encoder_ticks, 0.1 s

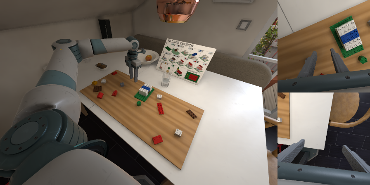R joints 136 60 -106 124 -58 98 -116, 420 -310 331, 0 0 -100, 0 -100 0, 128. L joints 96 64 -99 89 93 -86 12, 611 493 96, 0 0 -100, -23 -97 0, 46. Torso joints 594. Base. Head 38 43. Camera 119 52 574, 57 45 -69, 62 -78 0
3597,2730,845,3463,1393,3161,723,128,3139,2771,923,3064,3102,1068,2189,46,594,0,0,2048,2485,2540

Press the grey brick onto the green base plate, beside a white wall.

3597,2730,845,3463,1392,3161,723,128,3123,2838,925,3051,3091,1075,1977,42,594,0,0,2048,2485,2540
